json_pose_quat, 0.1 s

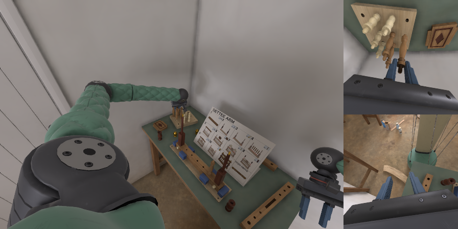R 590 -131 248, -62 -26 -74, -39 92 0, 46. L 778 739 172, 25 47 -85, -89 46 0, 20. Base. Camera 123 70 833, 52 59 -62, 74 -67 0
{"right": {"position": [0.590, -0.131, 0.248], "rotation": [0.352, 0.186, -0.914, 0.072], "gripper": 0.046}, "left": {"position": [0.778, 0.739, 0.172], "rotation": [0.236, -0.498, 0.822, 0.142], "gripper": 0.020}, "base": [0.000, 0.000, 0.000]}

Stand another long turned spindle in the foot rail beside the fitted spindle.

{"left": {"position": [0.768, 0.691, 0.182], "rotation": [0.220, -0.453, 0.854, 0.131], "gripper": 0.000}}
